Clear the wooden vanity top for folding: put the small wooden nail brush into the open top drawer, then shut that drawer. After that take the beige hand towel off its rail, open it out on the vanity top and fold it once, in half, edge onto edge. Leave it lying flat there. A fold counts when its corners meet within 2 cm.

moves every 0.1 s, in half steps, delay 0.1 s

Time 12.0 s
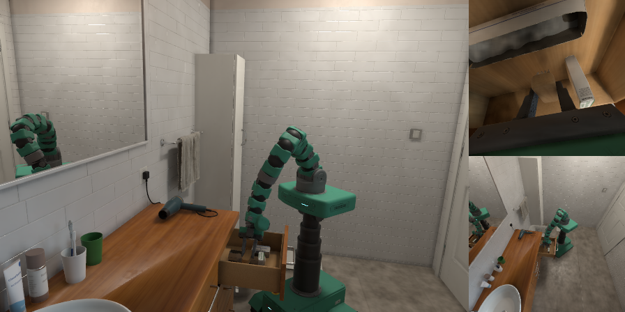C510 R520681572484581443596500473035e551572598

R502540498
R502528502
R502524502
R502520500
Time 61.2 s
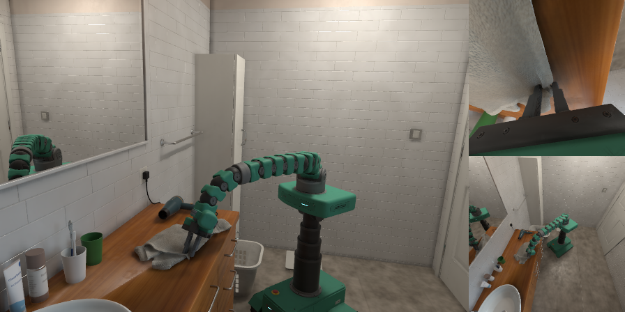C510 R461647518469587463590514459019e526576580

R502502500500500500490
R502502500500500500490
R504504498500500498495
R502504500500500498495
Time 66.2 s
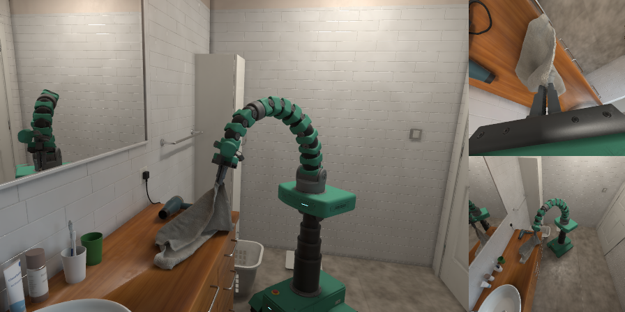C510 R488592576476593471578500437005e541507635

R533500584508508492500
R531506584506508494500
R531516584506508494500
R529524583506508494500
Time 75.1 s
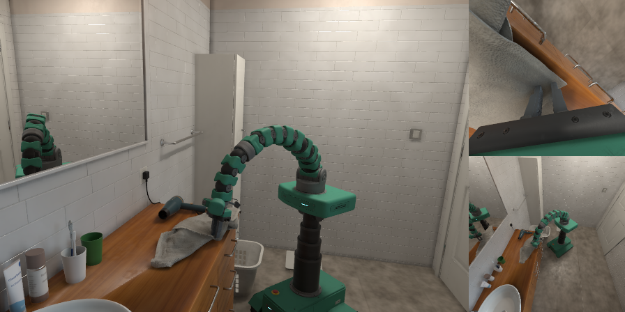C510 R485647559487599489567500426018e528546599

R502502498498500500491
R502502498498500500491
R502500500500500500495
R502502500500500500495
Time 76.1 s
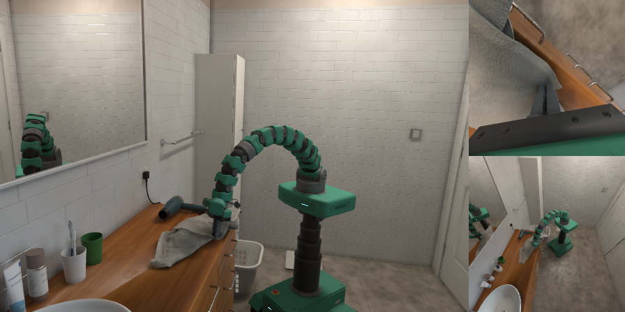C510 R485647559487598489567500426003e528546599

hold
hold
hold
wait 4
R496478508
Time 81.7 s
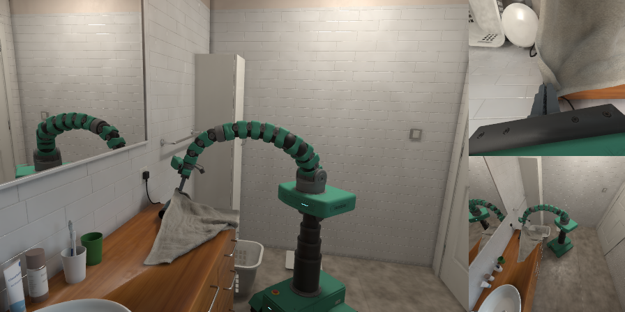C510 R429628661470595496510500401003e504542665

hold
hold
hold
hold
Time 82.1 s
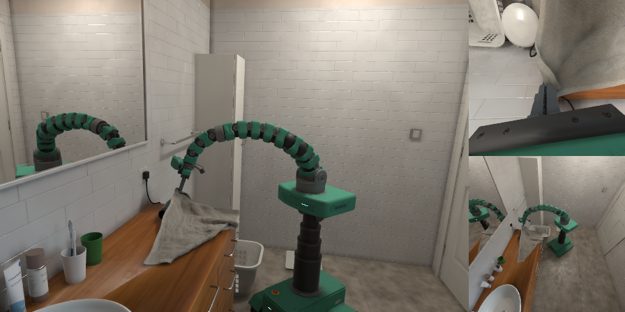C510 R429628661470595496510500401003e504542665

R492512504
R484526509
R483534511
R486528509500500502527
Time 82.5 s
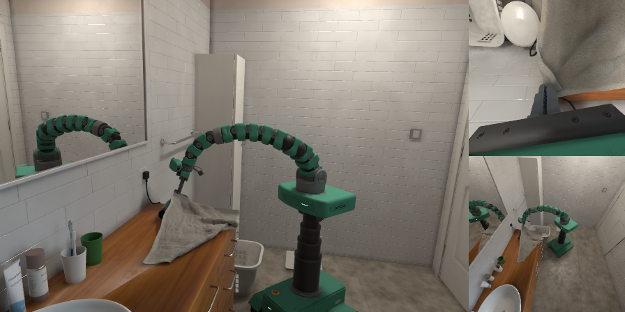C510 R426633662470595496510499401003e502546665

R492516506
hold
hold
hold
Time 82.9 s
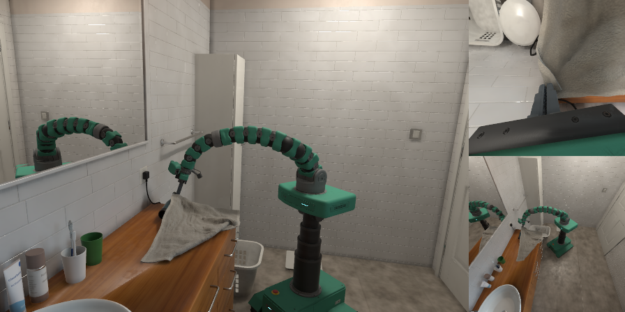C510 R425636663469595496510499401003e500550665

hold
R502494500500500500510
R502474500
R502450500500500502500
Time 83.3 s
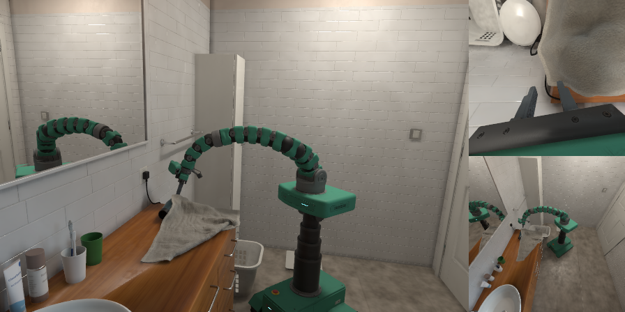C510 R425635663469595496510499401040e500549665

R504436498500500504500
R505430490500500504500
R508436469498496506500
R513450447498492506500
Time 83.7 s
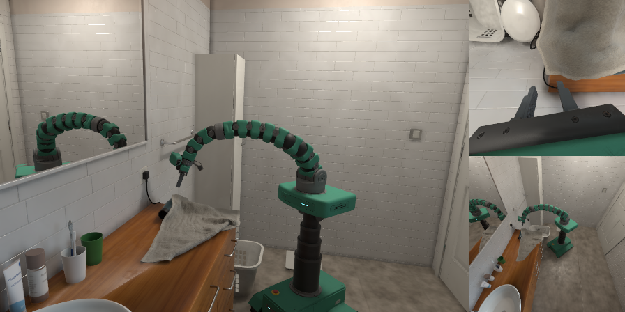C510 R426622661466594496511500401040e504541665

R518464423498488506500
R521480403498486508500
R524490393496484508500
R524486395496484508500
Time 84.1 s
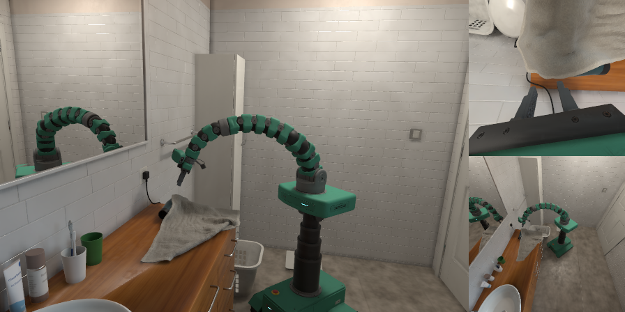C510 R430615639461592491522500402040e510532658

R524486397496484508500
R522490393497484510500
R520494395494484508500
R520498391494484508500
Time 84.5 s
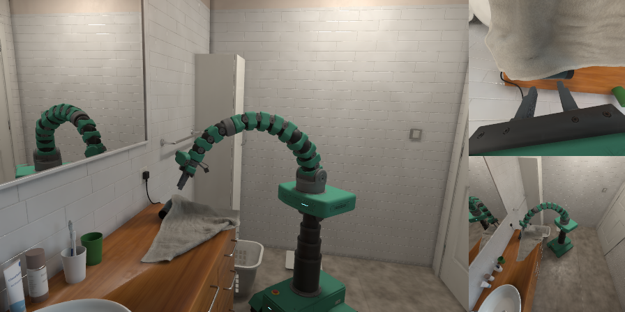C510 R435614616456588484533500406040e514529647

R516504393494484508500
R514508391495484510500
R508510393495486510500
R508514393495486510500
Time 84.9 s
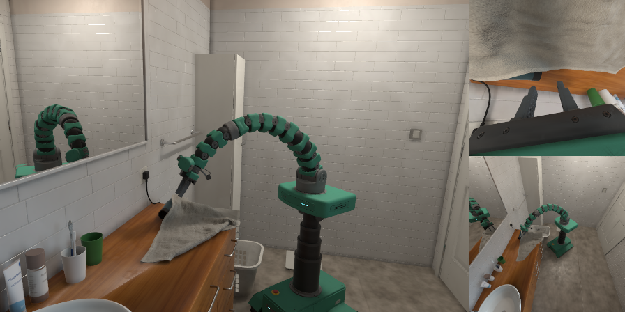C510 R438615595453585478543500410040e516531637

R504518394493486510500
R502520394491486513500
R502524394493486510500
R504528394493486510500
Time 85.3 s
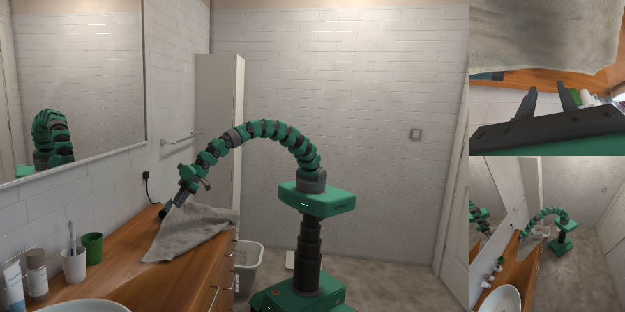C510 R439620572450581469552499414040e517538623

R500524394493486512500
R500524396493486512500
R502524396493486510500
R500524398491488511500
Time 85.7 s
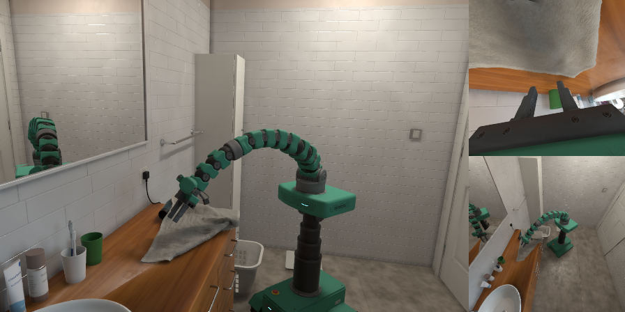C510 R439627546448575459561499421040e518552604

R499526402493490510500
R497528410493490510500
R490528426493492510500
R485532445494494506500
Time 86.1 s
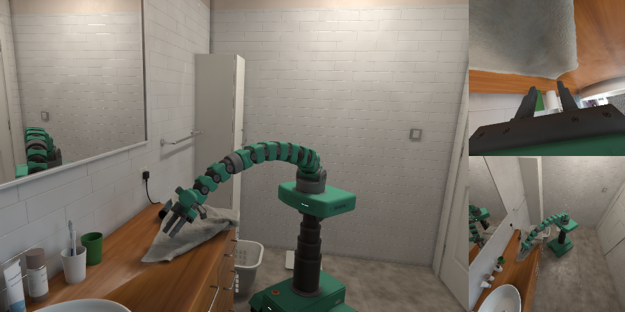C510 R439633528447570453566500425040e519563594

R485528453496496504500
R484524467496498504500e497570478
R493512480496498504500
hold
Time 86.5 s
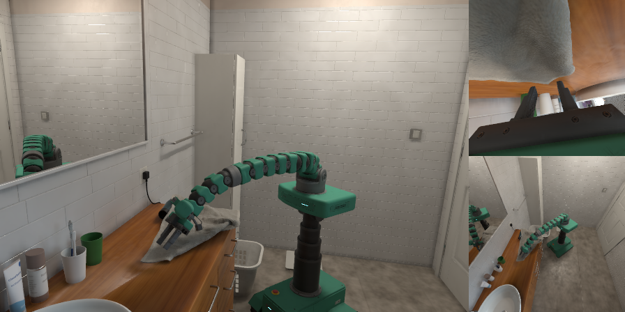C510 R436640518446568450568500427040e518581586

hold
hold
hold
R500496500
R500498502500500500505
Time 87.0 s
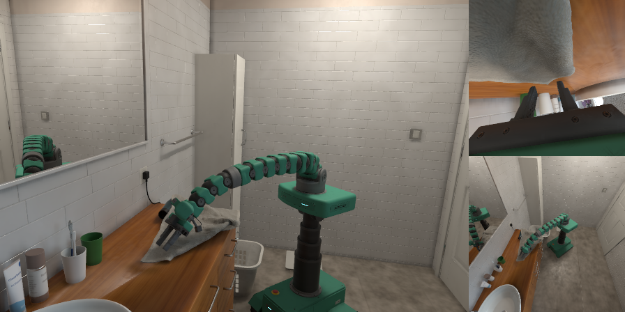C510 R435640518446567449568500427040e518580587

R502502508502502498500
R505502510
R505504510502504498500
R505504512
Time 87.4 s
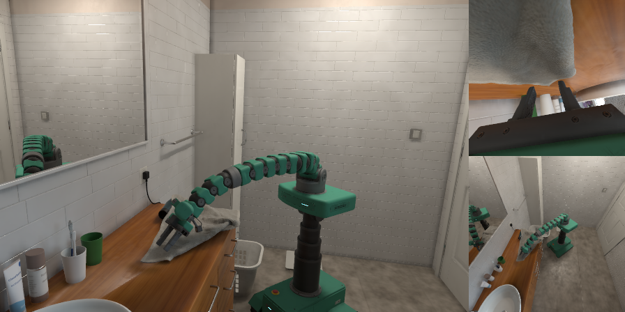C510 R435641520446568451567500426045e518580587

R507504510502502498500
R504504508502502498500
R502508502
R502508502
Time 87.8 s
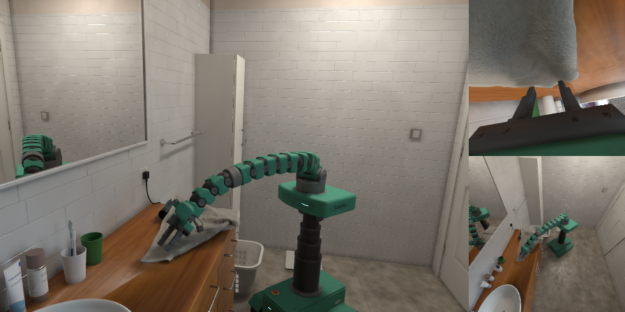C510 R436643521446569452566500425045e518580587

R502506502
R502506500
R500508500
R502508500
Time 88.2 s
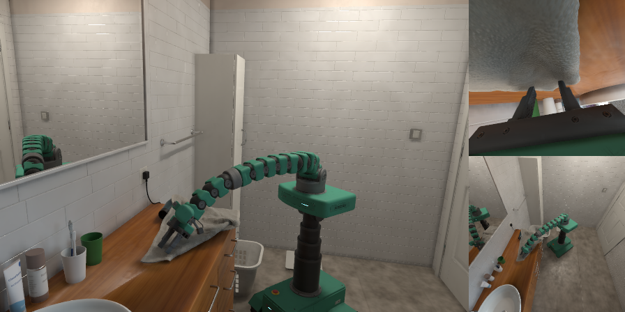C510 R436645521446569453566500425045e518582586

R502506502
R502506500
R500506500
R500510500
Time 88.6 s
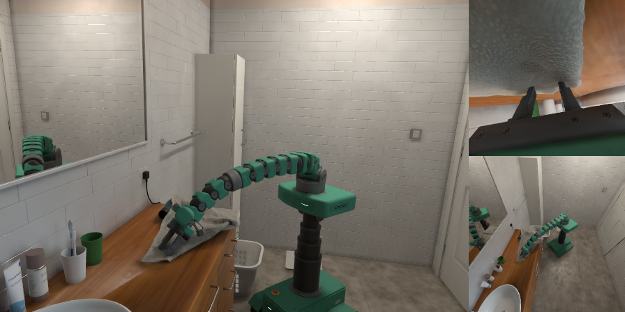C510 R436647521446569452566500424045e518583586

R502496502
hold
hold
hold
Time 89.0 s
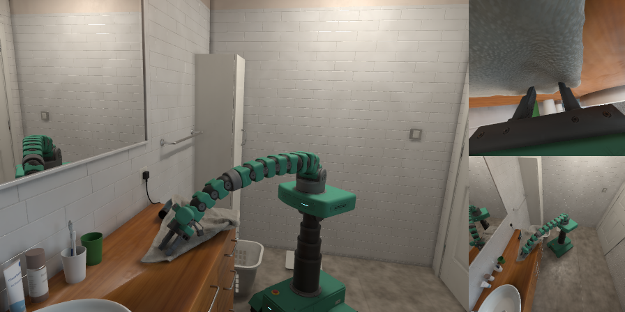C510 R436647522446569452566499424045e518582587

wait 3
R500498500
R500500500
R500500500500500500490
hold
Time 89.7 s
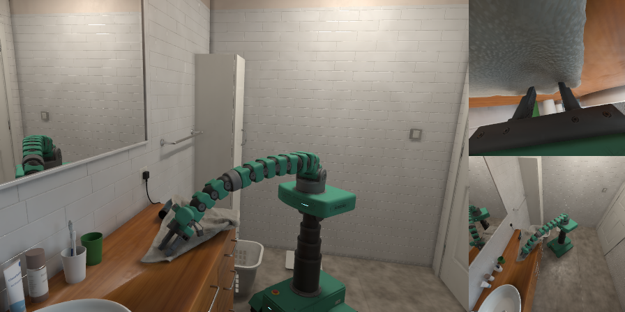C510 R436647522446569452566500425045e518583587

R502502500
hold
R500502502502500500490
hold
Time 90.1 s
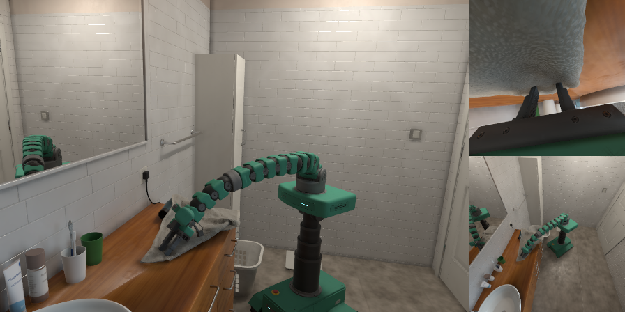C510 R436647521446569452566500424026e518583587

hold
R502502502500500500500
R500502502500500500490
R500502500
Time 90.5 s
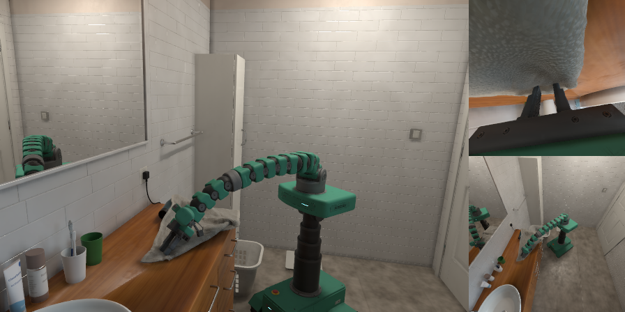C510 R436647522446569452566500425016e518583587

R500502500500500500497
hold
hold
hold
R500502500502500500493
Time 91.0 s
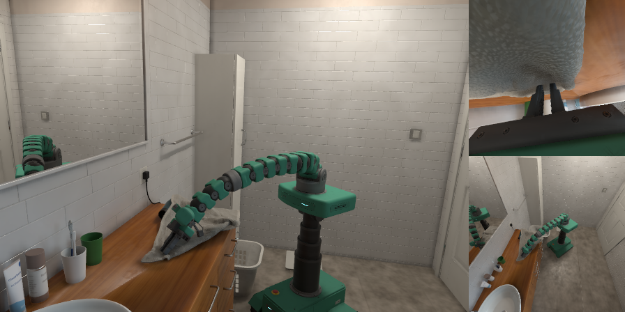C510 R436647521446569452566499425013e518582587

R500502502502500500493
R500500502
hold
R500502500
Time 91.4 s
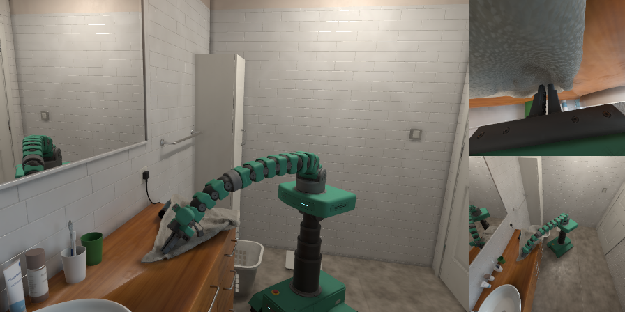C510 R436647522446569452566500425005e518582587

R500502500500500500490
hold
R500500500
hold
hold
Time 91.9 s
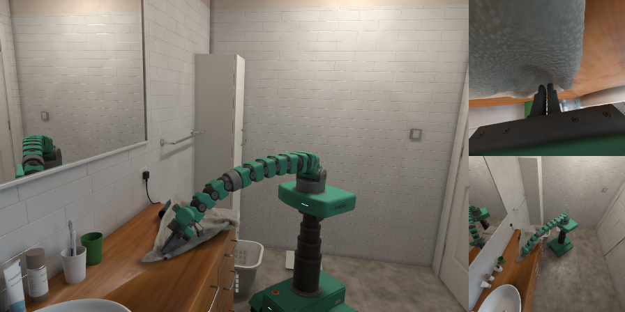C510 R436647522445569452566500425004e518582587

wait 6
R506480506
R513460511500500502500
R517442513498500504500
R521446515498500502500
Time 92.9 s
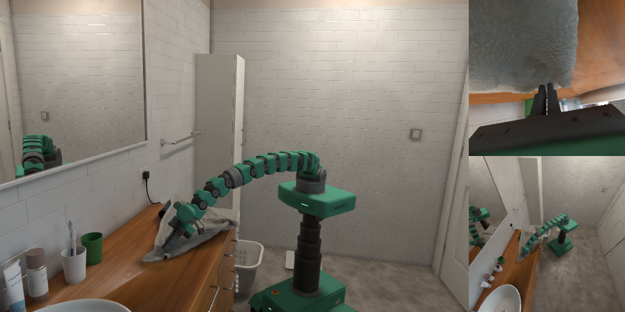C510 R438642523445568452566500425004e520573588

R519436515496500502500
R523440517498500502500
R525438517
R527440517500498502500
